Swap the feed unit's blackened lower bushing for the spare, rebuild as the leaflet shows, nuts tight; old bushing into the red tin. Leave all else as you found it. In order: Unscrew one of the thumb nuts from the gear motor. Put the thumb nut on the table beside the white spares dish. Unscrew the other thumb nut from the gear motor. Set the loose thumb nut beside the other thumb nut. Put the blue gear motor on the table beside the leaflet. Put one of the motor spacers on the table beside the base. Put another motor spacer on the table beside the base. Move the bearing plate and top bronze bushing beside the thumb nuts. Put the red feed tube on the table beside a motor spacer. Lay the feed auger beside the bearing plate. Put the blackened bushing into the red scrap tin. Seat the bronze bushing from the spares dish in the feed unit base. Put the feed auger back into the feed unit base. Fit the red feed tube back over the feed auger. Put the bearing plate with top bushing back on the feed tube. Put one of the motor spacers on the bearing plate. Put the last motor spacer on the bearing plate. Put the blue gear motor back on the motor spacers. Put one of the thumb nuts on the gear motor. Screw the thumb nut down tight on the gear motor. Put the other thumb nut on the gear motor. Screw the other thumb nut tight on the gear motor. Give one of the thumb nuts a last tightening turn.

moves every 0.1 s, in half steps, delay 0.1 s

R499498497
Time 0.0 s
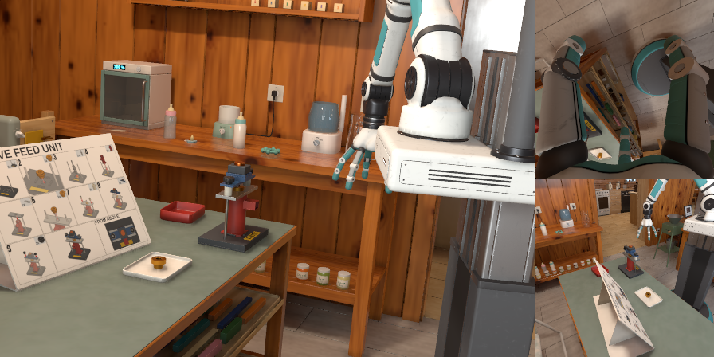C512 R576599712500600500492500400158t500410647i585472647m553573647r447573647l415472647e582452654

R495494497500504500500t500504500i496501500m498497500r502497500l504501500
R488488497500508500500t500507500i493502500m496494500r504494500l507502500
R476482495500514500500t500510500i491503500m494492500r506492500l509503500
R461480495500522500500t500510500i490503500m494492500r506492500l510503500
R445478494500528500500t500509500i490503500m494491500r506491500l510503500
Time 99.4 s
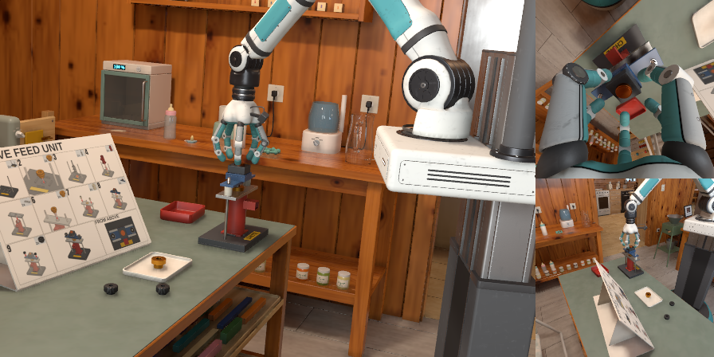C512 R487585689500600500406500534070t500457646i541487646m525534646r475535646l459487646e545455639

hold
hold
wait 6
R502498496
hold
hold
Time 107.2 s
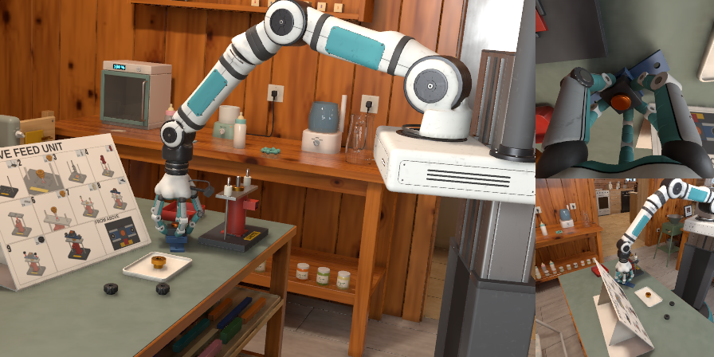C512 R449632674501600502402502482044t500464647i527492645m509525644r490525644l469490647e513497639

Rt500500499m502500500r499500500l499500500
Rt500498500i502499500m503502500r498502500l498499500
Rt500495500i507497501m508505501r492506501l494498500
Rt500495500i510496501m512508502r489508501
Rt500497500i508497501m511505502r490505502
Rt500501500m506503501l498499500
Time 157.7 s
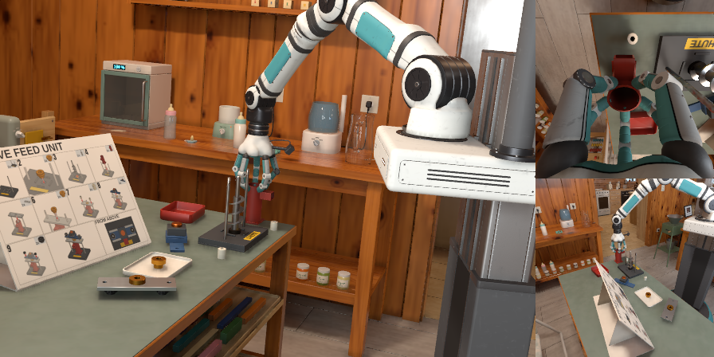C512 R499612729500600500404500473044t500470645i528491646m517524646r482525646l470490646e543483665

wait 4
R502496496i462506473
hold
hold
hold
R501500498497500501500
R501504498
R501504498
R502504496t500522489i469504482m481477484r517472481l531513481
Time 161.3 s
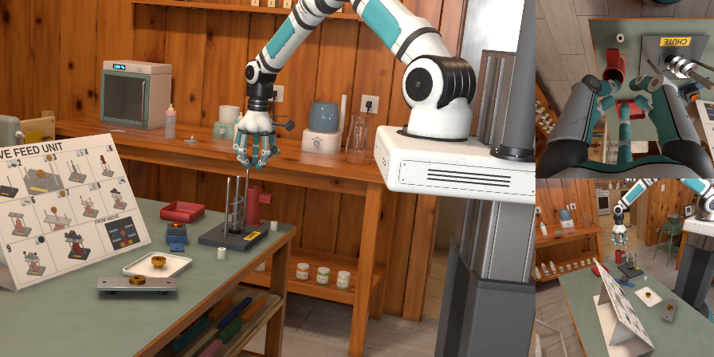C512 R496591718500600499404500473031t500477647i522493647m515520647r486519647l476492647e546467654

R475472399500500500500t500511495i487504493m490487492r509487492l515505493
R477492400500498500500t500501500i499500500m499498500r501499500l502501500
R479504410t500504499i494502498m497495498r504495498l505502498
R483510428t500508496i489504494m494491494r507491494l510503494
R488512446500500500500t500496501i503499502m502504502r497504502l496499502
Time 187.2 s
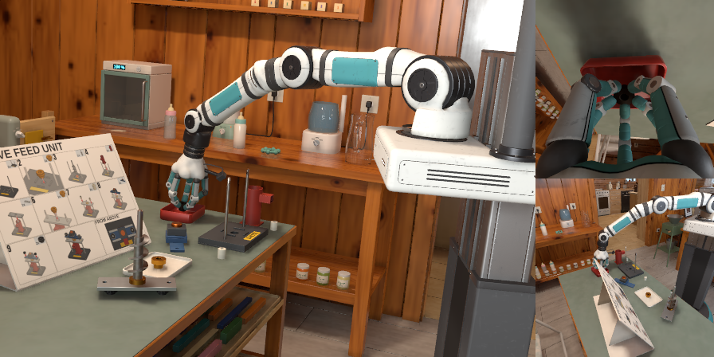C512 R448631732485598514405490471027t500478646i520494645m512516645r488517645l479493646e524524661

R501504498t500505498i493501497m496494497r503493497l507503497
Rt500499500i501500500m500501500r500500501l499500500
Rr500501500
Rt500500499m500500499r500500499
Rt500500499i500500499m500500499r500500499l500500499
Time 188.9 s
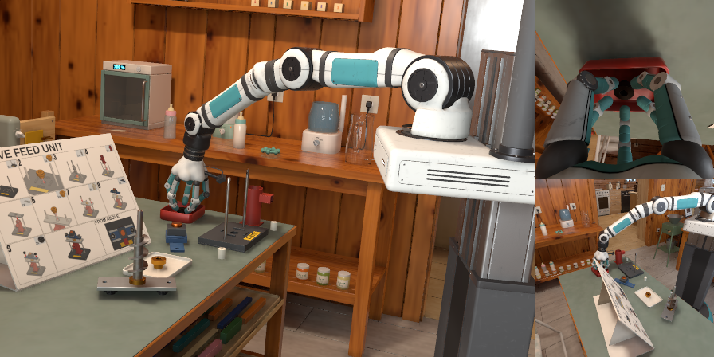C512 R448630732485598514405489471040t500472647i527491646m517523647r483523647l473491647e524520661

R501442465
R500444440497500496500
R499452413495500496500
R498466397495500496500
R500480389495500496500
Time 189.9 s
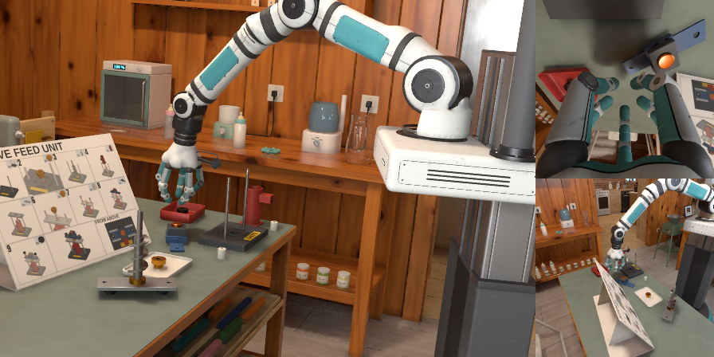C512 R447615688491599509404494472040t500472647i526491646m517523647r483523647l474491647e519485641

R500512389495500496500
R500514389495500496500
R500516389495500496500
R499516391495500497500
R499520391495500496500
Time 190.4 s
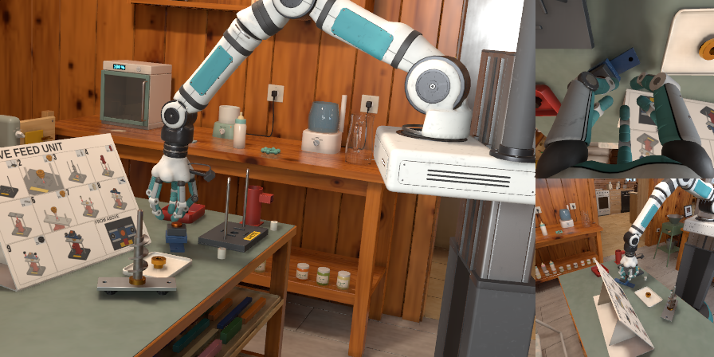C512 R447619657495600505404497472040t500472647i526491646m517523647r483523647l474491647e514482628

R500522394495500496500
R500524398495500496500
R500522411495500497500
R500520429
R501516447496500498500
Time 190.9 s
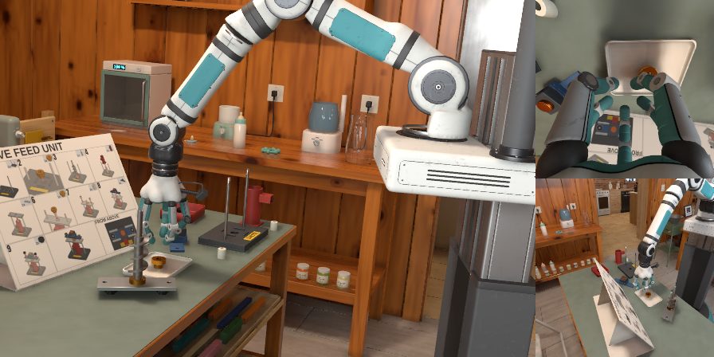C512 R446626631499600502404499473040t500472647i526491646m517523647r483523647l474491647e510484616

R501512465
R501510479
R502508487
R503506495498500499500
hold
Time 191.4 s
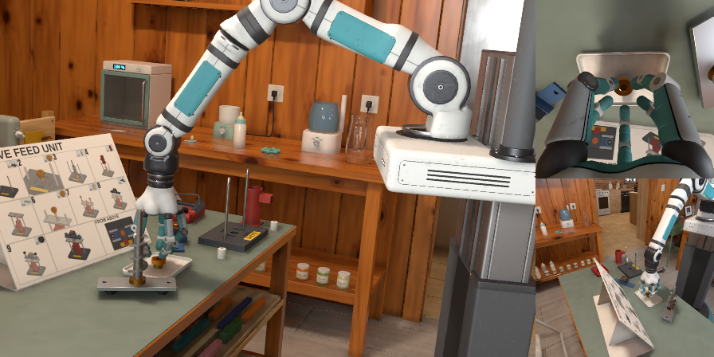C512 R446629623500600501404500473040t500472647i526491646m517523647r483523647l474491647e508486613

hold
hold
hold
R500498500
hold
R502498501
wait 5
R501500503
hold
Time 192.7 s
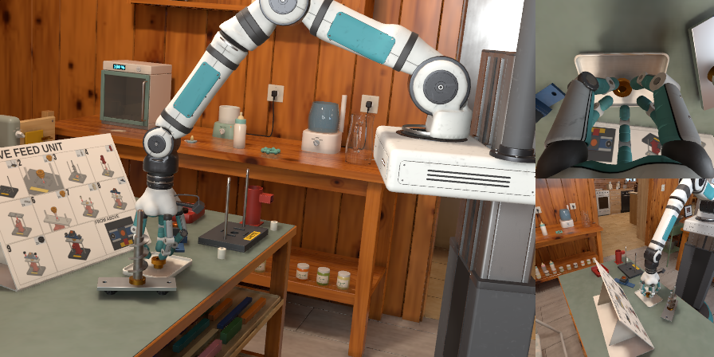C512 R446629623500600500404500473040t500472647i526491646m517523647r483523647l474491647e508487613

hold
R504498502
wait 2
R505498503
R509500504
R507502503500498500500
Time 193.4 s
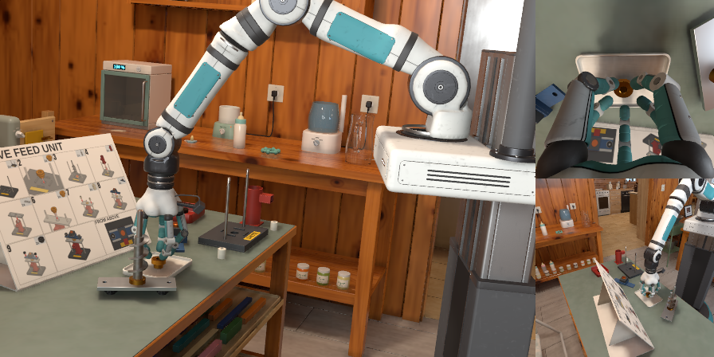C512 R447630624500600500404500473040t500472647i526491646m517523647r483523647l474491647e508486613

R506502501
hold
hold
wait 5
R502506501
R499512502499502502500
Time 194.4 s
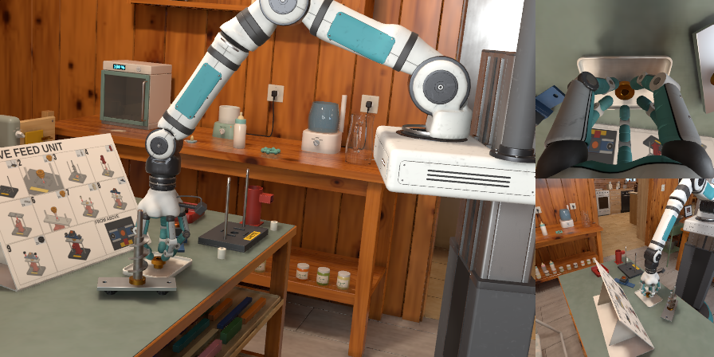C512 R447631624500600500404500472040t500472647i526491646m517523647r483523647l474491647e508487613

R499514502
R502510501
R502506501
R502504501
R502502501
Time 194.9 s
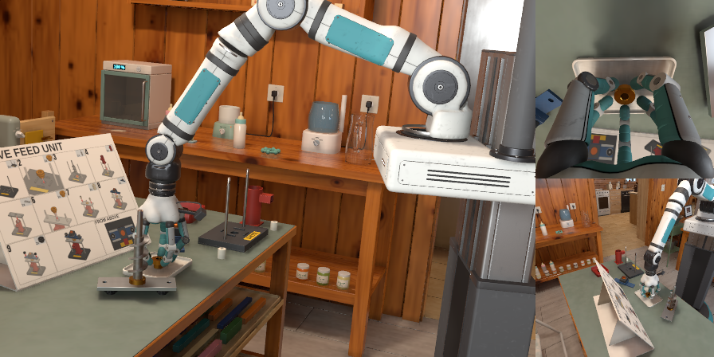C512 R447634624500600500404499473040t500472647i526491646m517523647r483523647l474491647e507489614

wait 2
Rt500502500i499501500m499499500r502498500l502501500
Rt500505500i496502500m497496500r504495500l506502500
Rt500509500i492503500m495493500r506492500l509503500
Rt500511500i490503500m493491500l510503500
Rt500500499i498501500m497495500r501499499l503501500
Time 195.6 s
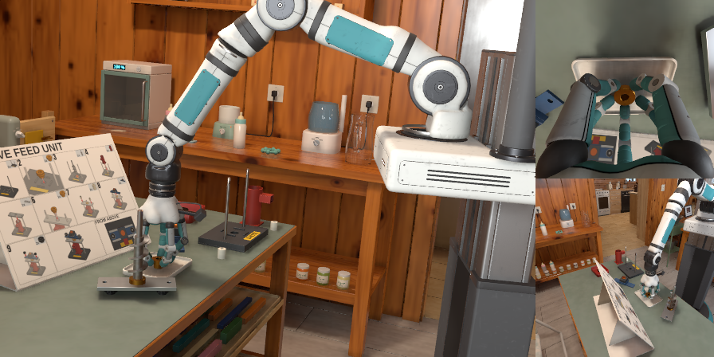C512 R447634624500600500404499473031t500477647i523493647m514519647r487519648l478493648e507489614

Rt500506496i493502496m496494496r506492495l508503495
Rt500514491i482505488m489485488r513482487l519506487
R502500501t500522488i473508482m483477481r518475481l528509480
Rt500522487i471509481m482476480r518474480l529509480
Rm482477481l528509481
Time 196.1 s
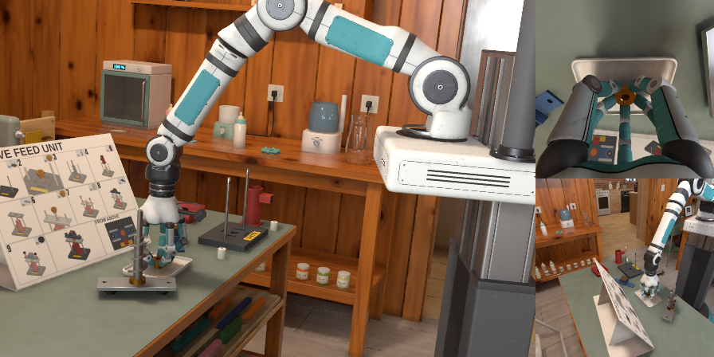C512 R447634624500600500404500473027t500479646i521494646m514517646r487517647l481494646e507489614

Rt500521488r518476481
hold
Rr519476481
R502496501
R502488501
R502478501
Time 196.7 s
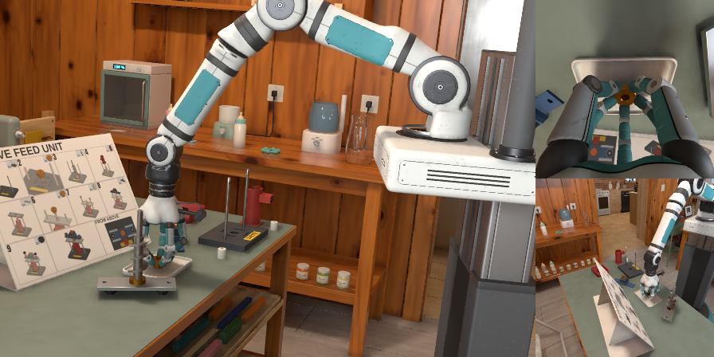C512 R447634624500600500404500473027t500479646i521494646m513517646r487517647l481494646e507489614

R503464504
R504450506
R509430513i471507481r519477481l527509482
R516416523
R524408534
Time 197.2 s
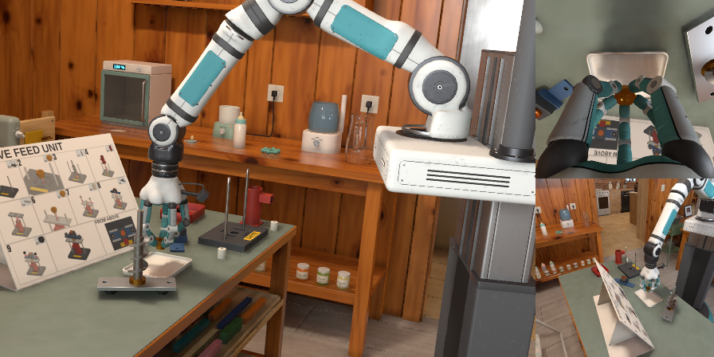C512 R448618626499600500404499473027t500479646i521494646m513517646r487517647l481494646e513477614

R531410546
R535414557
R541420564
R545428568
R547436573
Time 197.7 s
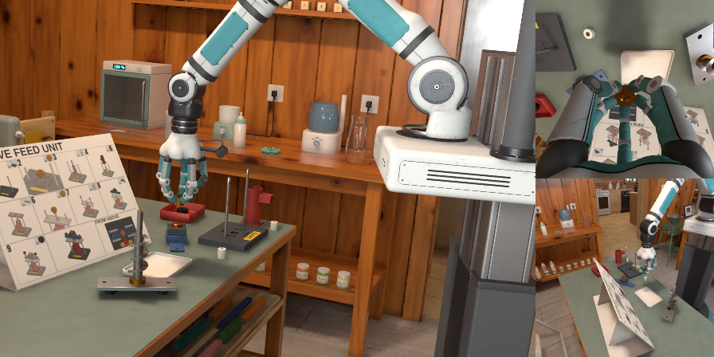C512 R458596641499600500404499473027t500479646i521493646m514517646r488517647l481494646e527461620

R550442577
R553450580
R554458583
R554468586
R555478588
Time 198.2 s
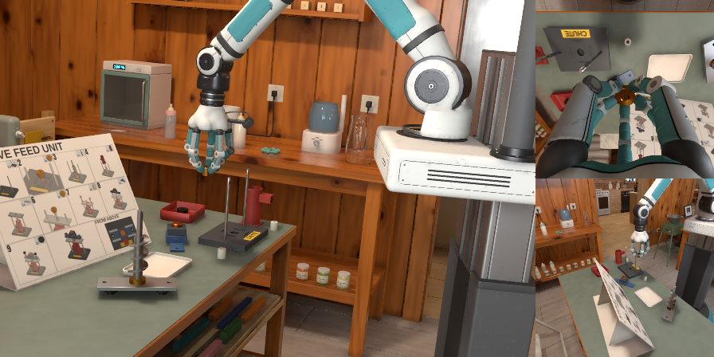C512 R472584663499600499404499473027t500479646i521493646m514517646r488517647l481494646e539453627

R557492589
R556510587m481477481r519477481l527508482
R551528580
R541548564
R530558545
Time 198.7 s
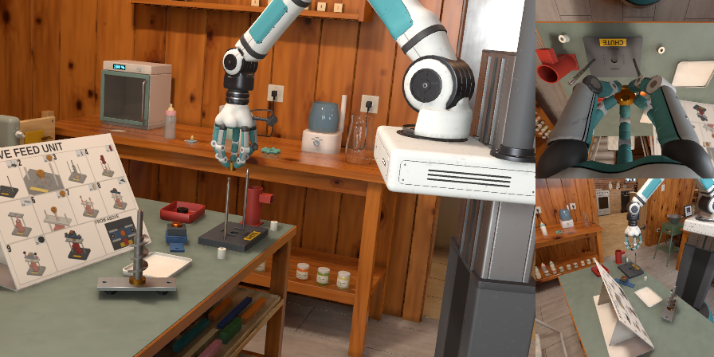C512 R485589685499600499404499473027t500479646i521493646m513517646r488517647l481494646e543456638

R519556525
R512546512
R506534505
R504522502
R503514499
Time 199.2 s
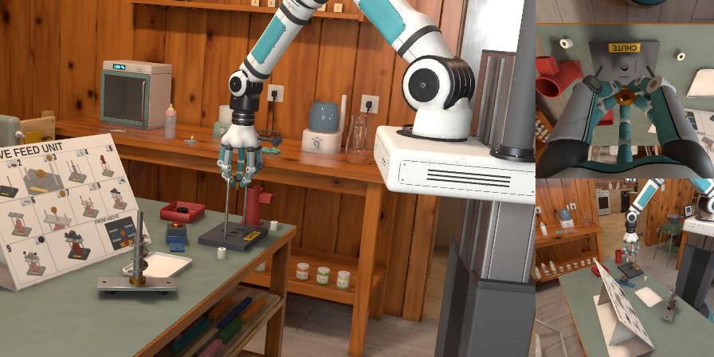C512 R488601689500600499404499473027t500479646i521493646m513517646r488517647l481494646e539463644

R501508498
R501504498
hold
R503498499m480478480r520477481
hold
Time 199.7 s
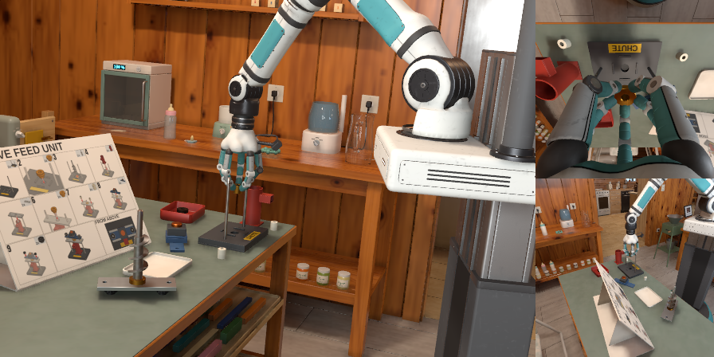C512 R488603689500600500404499473027t500479646i521493646m513517646r488517647l481494646e539464644

hold
hold
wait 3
R502498496
hold
Ri470507481m481477481r519477482l527508483
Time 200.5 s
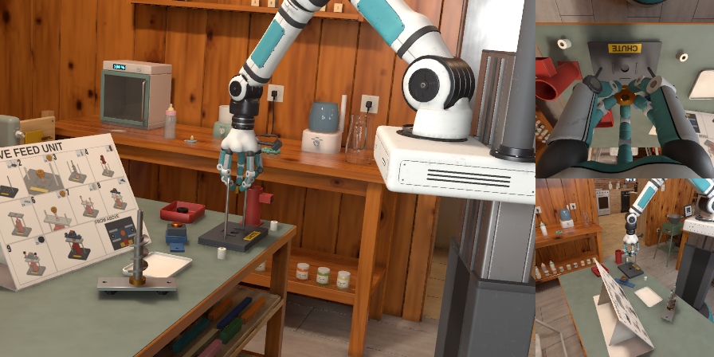C512 R488603689500600500404499473027t500479646i521493646m513518646r488518647l481493646e539464644

hold
hold
R503508499
R502522501
R500540500501500498500r518476481l527509482
R500554500
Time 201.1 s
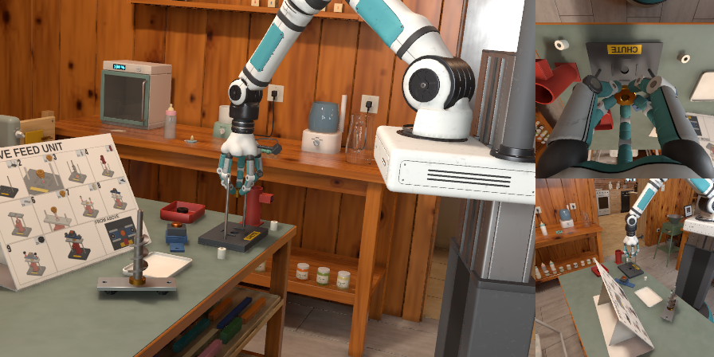C512 R488608689500600500404500473027t500479646i521493646m513517646r488518647l480493646e537467646

R501564498
R503564499
R504556497
R503542499
R501528498
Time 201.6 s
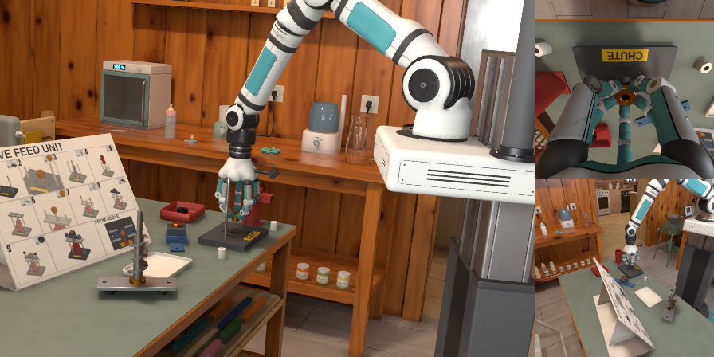C512 R488624689501600500404501473027t500479646i521493646m513518646r487517647l480493646e531477651

R503520499
R503512499
R503508499
hold
Ri470506480r520477481
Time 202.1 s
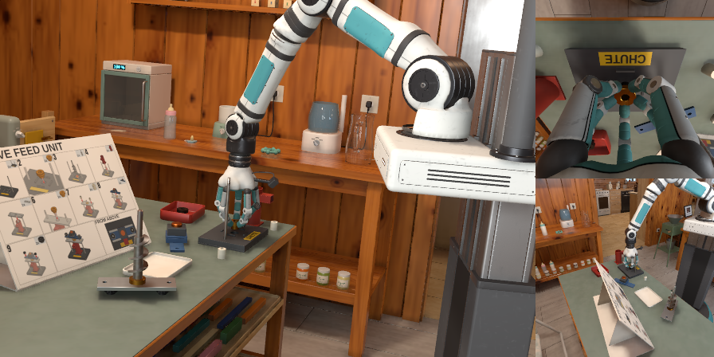C512 R488628689500600500404500473027t500479646i521493646m513518646r487517647l480493646e530480652

hold
hold
R501498498
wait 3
R501502498
R500506500499498502500
R502508501
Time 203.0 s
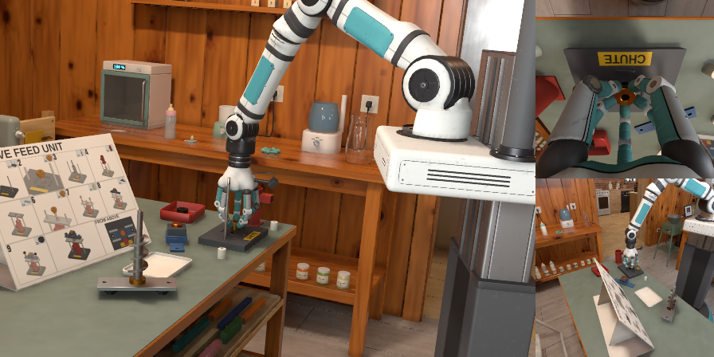C512 R488629689500600500404500472027t500479646i521493646m513517646r488518647l480494646e530481652

R503506499
R501504498
R501504498
R503504499
R503504499
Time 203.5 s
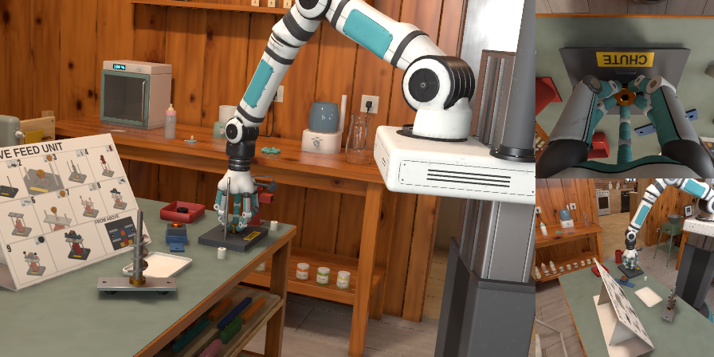C512 R488630689500600500404500472027t500479646i521493646m513517646r488517647l480494646e529482653

hold
R504504497
hold
hold
R503504499
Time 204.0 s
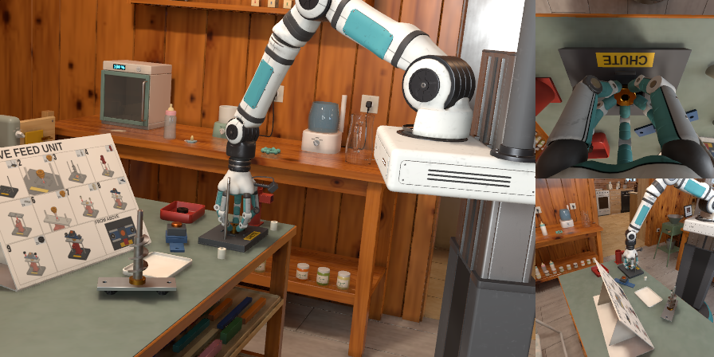C512 R488631689499600500404499472027t500479646i521493646m513517646r488517647l481494646e529482653

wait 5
R503502499r519477482l527508483
hold
R504498500
R505498498
hold
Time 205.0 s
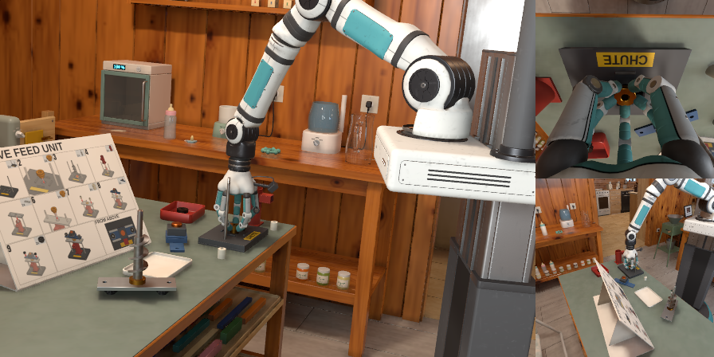C512 R488630689500600500404499472027t500479646i521493646m513517646r488517647l480493646e529482653

R502496496
hold
R501500498
R503504499
R503504499
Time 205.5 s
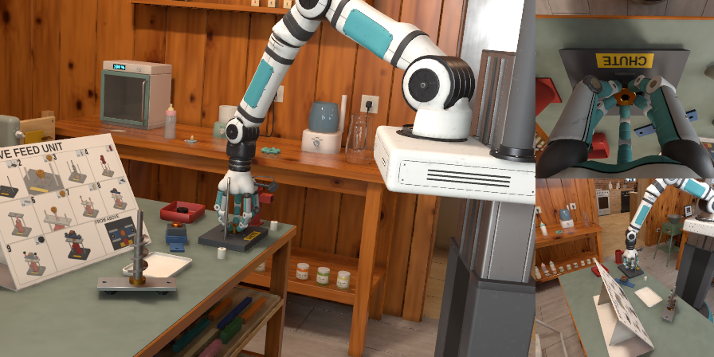C512 R488631689500600500404500472027t500479646i521493646m513517646r488517647l480493646e529482653

R503506499
R501506498
R499502497
R501502498
hold
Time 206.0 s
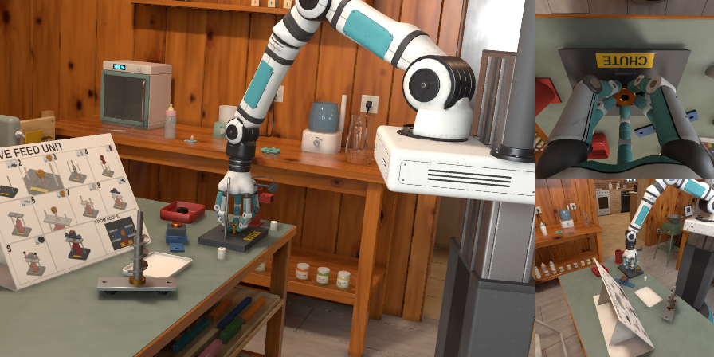C512 R488631689500600499404500472027t500478646i521493646m513517646r488517647l480493647e529482653

R503504499
hold
hold
R501502498
R500500500
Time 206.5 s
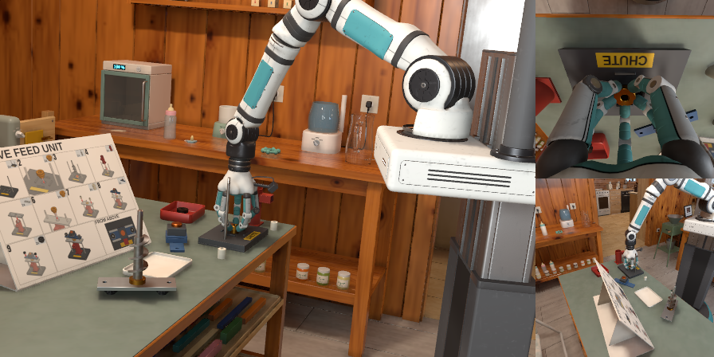C512 R488631689500600499404499472027t500478646i521493646m513517646r488517647l480493647e529482653

R502500501
R502502501
hold
R503504499
Ri471507481m482478482r518476482l527509482
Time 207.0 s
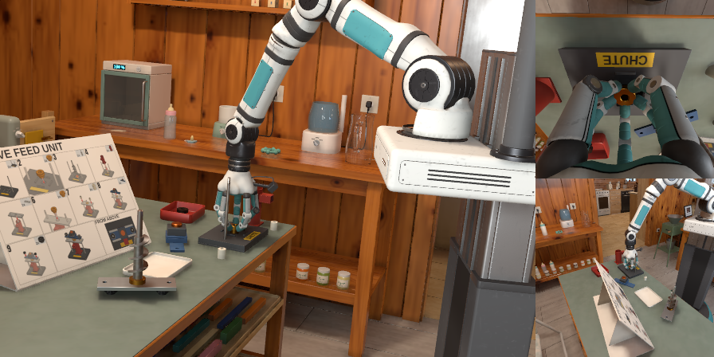C512 R488631689500600499404500472027t500478646i521493646m513517646r488517647l480493647e529482653

R502502501
hold
R502500501
R502498501
R503500499
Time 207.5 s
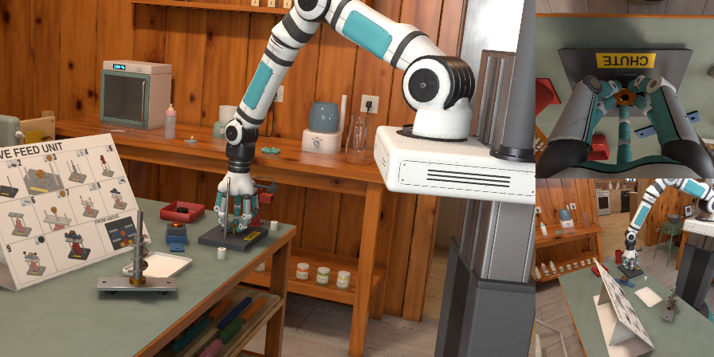C512 R488631689500600499404500472027t500479646i521493646m513517646r487517647l480493647e529483653

R503502499501500498500
R503504499
R502504501
R500504500498500499500
R501504498i471506481r520478482
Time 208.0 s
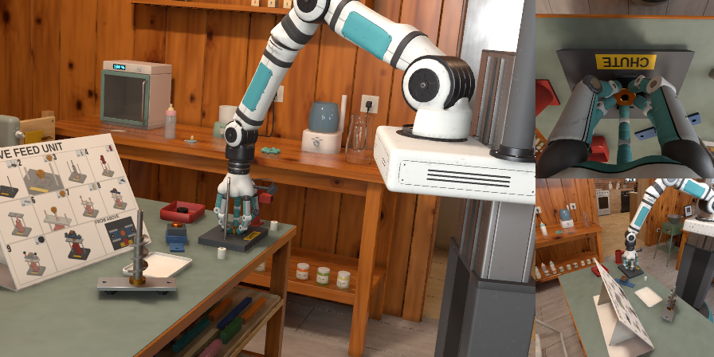C512 R488633689501600499404501472027t500479646i521493646m513517646r487517647l480493647e528484653

R503506499
hold
hold
R504506497
R504506497502502501500
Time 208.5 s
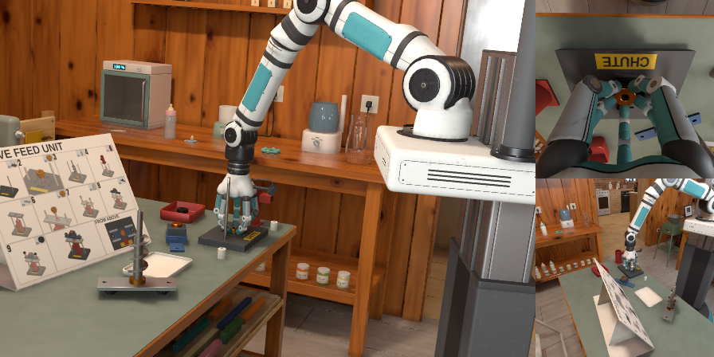C512 R488633689501600499404500472027t500479646i521493646m513517646r487517646l480493646e528484653

hold
R504504497501500503500
R502498501500500500500
hold
hold
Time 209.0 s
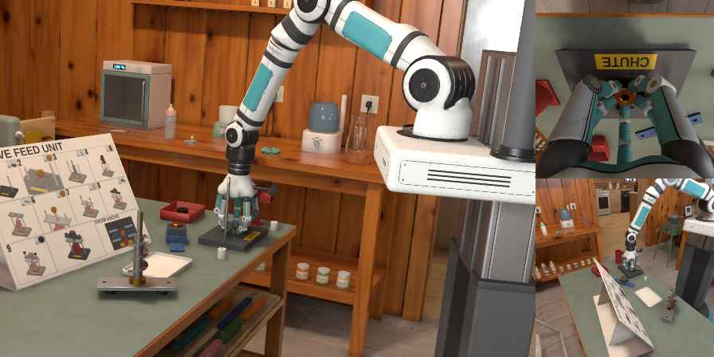C512 R488633689500600500404500472027t500479646i521493646m513517646r487517647l480493646e529484653

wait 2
Rt500519489i474506484m484481485r517481485l524508485
Rt500508496i488502495m493491495r508492495l511503495
Rt500499500i499500500m500499500r500500501l500500501
Ri500500499m500501500r499500500l499500500
R501500498i500500499r499501500
